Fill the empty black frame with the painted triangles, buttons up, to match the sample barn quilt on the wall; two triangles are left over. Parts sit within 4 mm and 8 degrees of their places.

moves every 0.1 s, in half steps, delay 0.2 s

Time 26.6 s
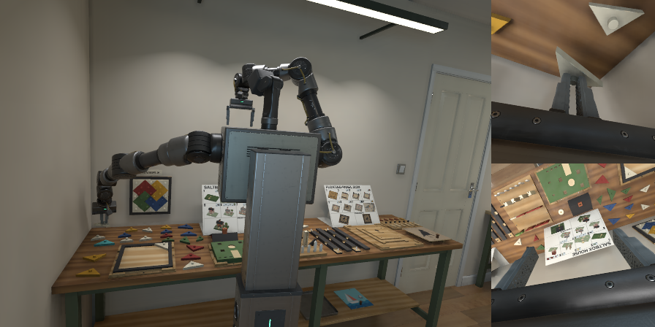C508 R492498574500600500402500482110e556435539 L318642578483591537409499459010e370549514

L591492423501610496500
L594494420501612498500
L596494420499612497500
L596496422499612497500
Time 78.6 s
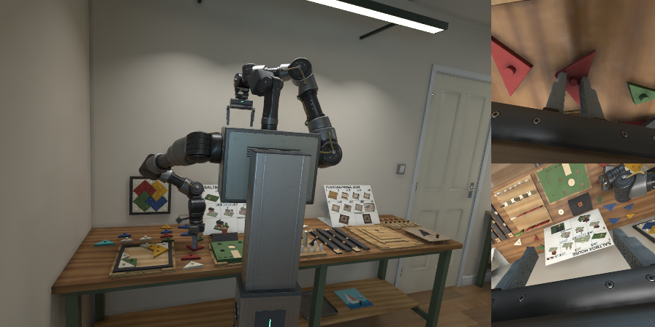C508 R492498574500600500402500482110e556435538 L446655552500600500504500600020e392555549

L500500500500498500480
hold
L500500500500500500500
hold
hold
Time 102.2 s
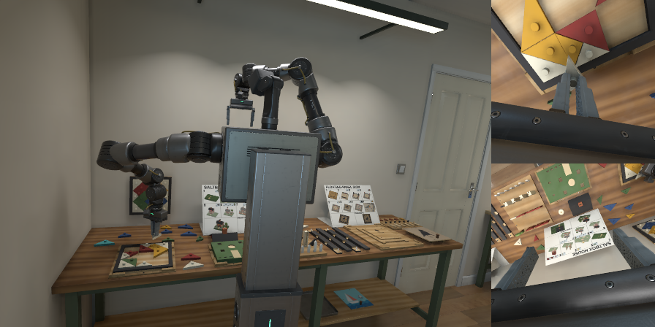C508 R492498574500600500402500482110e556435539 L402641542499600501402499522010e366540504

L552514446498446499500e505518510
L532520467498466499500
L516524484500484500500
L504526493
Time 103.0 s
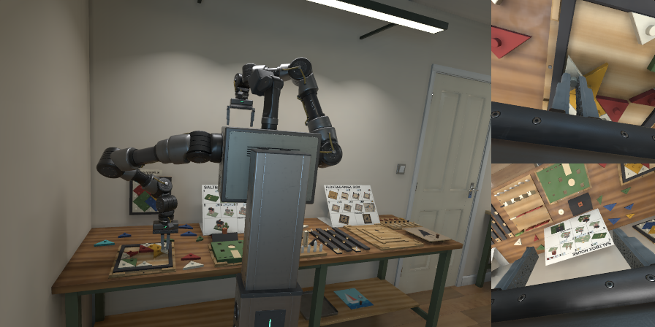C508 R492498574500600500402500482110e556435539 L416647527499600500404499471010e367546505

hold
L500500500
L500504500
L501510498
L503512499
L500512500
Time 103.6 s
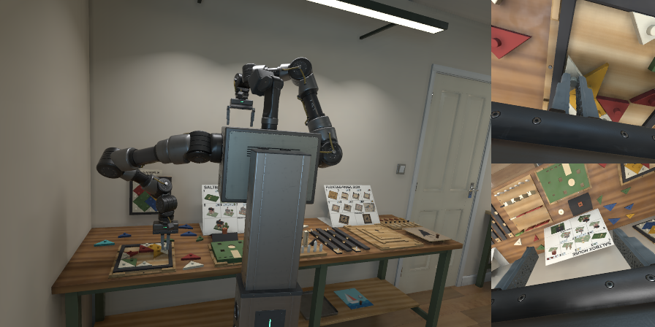C508 R492498574500600500402500482110e556435539 L416648527499600500404499471010e367546505

L501512503
L501510504
L502510507
L501508509
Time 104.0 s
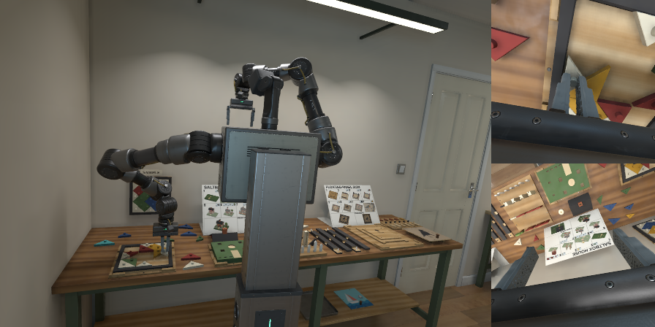C508 R492498574500600500402500482110e556435539 L416650527499600500404499471010e368547505

L501506504
hold
L500502500
hold
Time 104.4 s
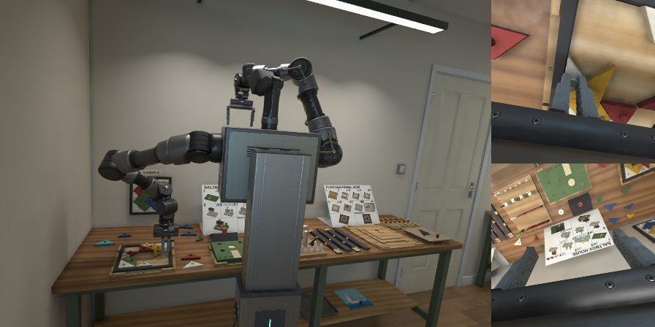C508 R492498574500600500402500482110e556435539 L416652529499600500404499471010e368548506

hold
hold
L500500500500500500510
L500500500500500500509
hold
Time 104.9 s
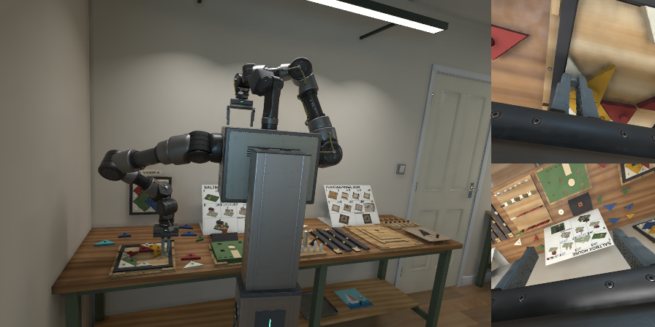C508 R492498574500600500402500482110e556435539 L416652529499600500404500471010e368548506

hold
hold
L500488500
L500472500
L491464508
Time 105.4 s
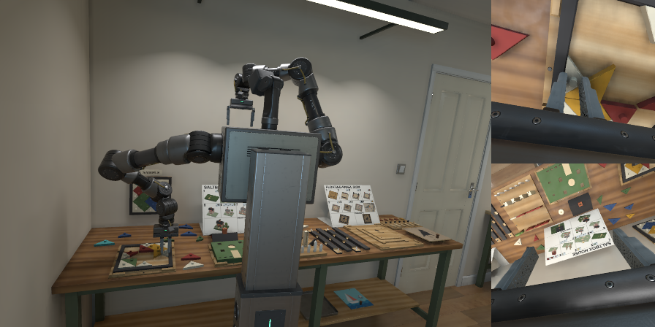C508 R492498574500600500402500482110e556435539 L416651529499600500404500471019e368548506

L475468517
L449478533500502500500
L425484549500506500500
L402488564500508500500
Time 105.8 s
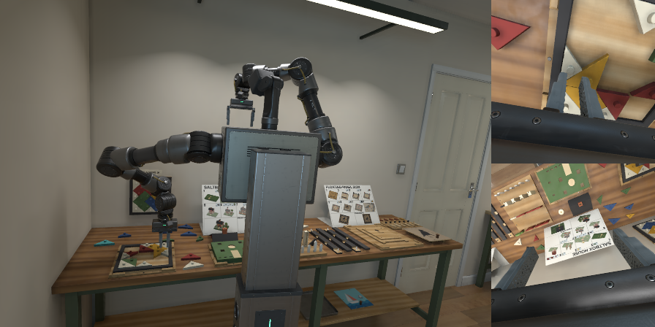C508 R492498574500600500402500482110e556435539 L411645532500600500404500472019e366543504

L389490573500508500500
L383492577500506500500
L383494579500506500500
L383498579500508500500e505496535
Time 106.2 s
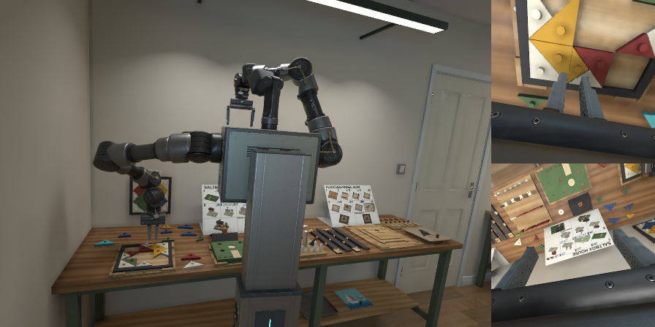C508 R492498574500600500402500482110e556435539 L391643545500600500403500477019e365538502

L382502576499508502500e509498549
L382506576499508502500
L381508578499508502500
L394510570
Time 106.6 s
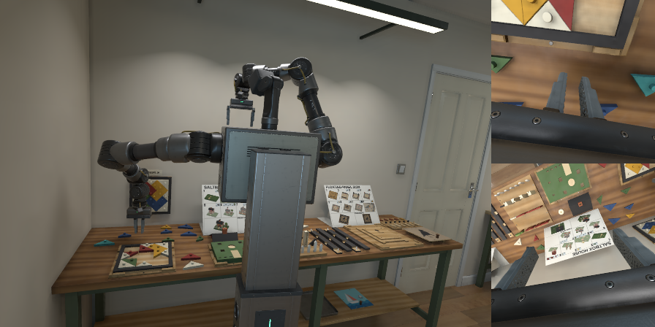C508 R492498574500600500402500482110e556435539 L365644562501600500402501482019e367538511

L410510561501506503500
L435512544
L459516528
L478530514499502502500
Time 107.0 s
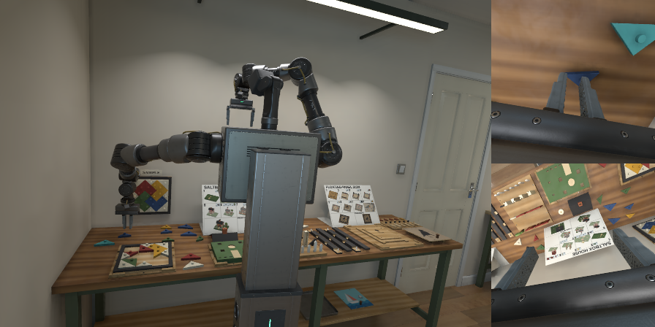C508 R492498574500600500402500482110e556435539 L349645572501600500401501486019e373543526

L492544504
L498546499
L500536500
L500522500
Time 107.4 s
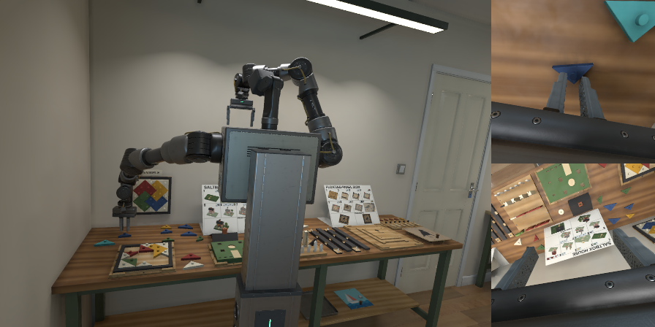C508 R492498574500600500402500482110e556435539 L347652574500600500401500487019e378549533

hold
hold
hold
hold
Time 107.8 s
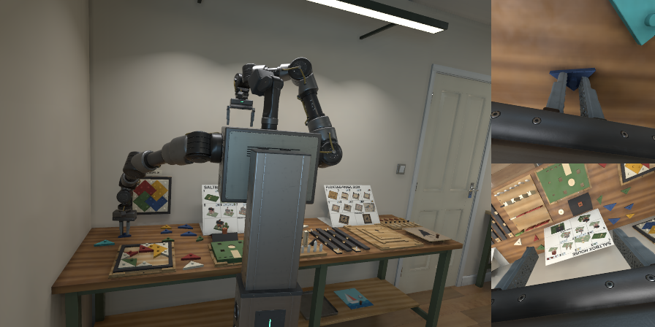C508 R492498574500600500402500482110e556435539 L347655574500600500401500487019e379551534

hold
L500500500500500500481
hold
hold
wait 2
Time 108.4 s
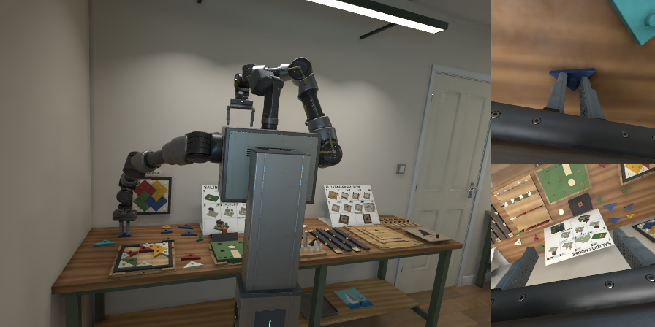C508 R492498574500600500402500482110e556435539 L347655574500600500401500487011e379551534

hold
L500494500
L500478500
L505458497
L517440487
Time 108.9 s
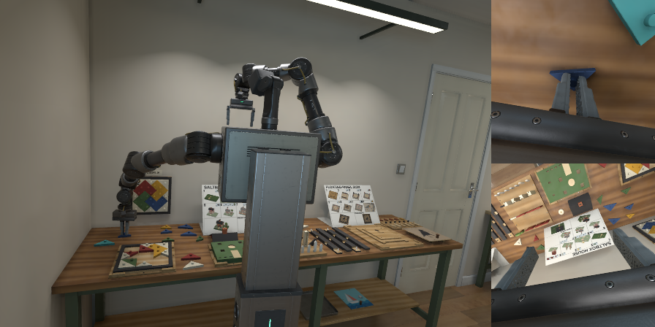C508 R492498574500600500402500482110e556435539 L347654574500600500401500487010e378550533

L537436470
L561448449501504498500e452446410
L584466431501506498500e458458404
L602482416499506497500e469470411
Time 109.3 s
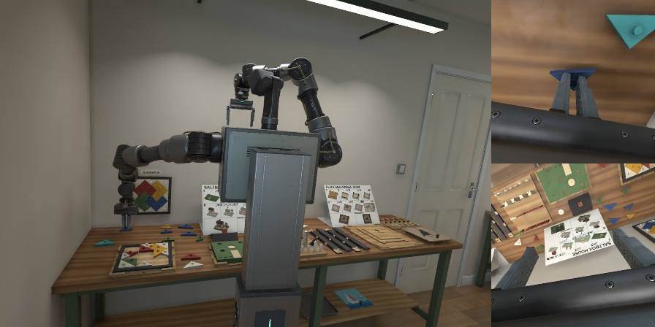C508 R492498574500600500402500482110e556435539 L353643569499600500401499487010e370540520

L611488413498506499500
L615494410499506497500
L617498409499506497500
L615502408499506497500
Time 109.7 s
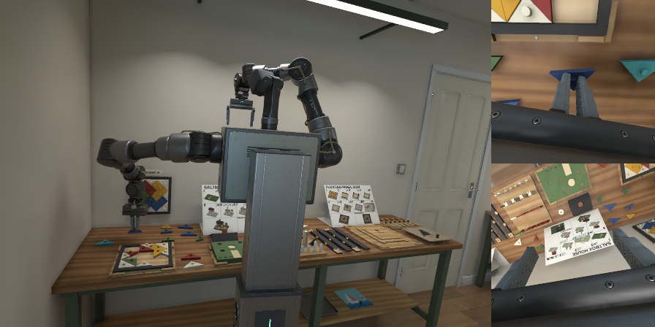C508 R492498574500600500402500482110e556435539 L373640553499600500400499492010e365535504

L618506407500506500500
L615510408501506498500
L610510412499506497500
L596510422499506497500
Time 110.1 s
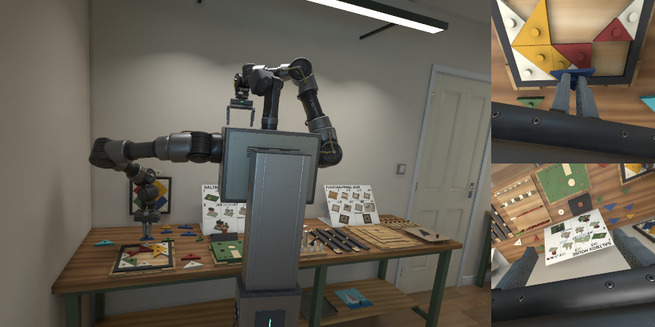C508 R492498574500600500402500482110e556435539 L396641535499600500400499496010e364536496

L577512439
L554516459
L531522477e505516516
L514524490500502500500
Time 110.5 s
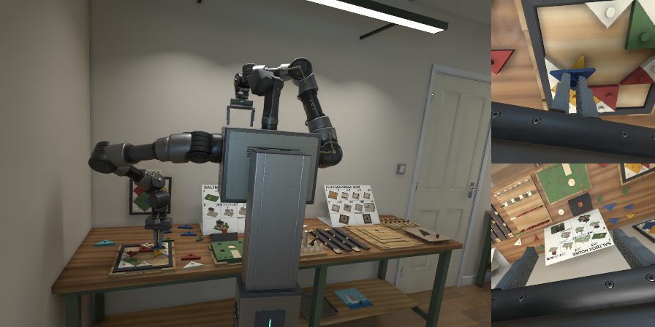C508 R492498574500600500402500482110e556435539 L411643522500600500400500498010e365540497

L503524497
hold
hold
hold
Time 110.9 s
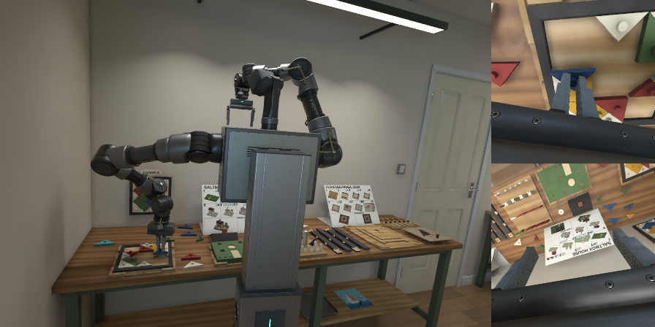C508 R492498574500600500402500482110e556435539 L413647521500600500400500499010e365542498

hold
L500504500
L501508498
L503510499
L503510499
